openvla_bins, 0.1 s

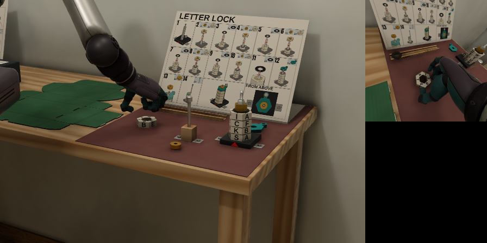R -105 -29 1398, -11 76 64, 96 -8 26, 35, tips 16 13 110, 15 81 111, 6 44 74, -10 40 66, -21 39 60. Base. Camera 465, 1 -95 -32

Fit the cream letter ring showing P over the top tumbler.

128 128 128 128 128 128 92 128 128 128 128 128 128 128 128 128 128 128 128 128 128 128 128 128 128
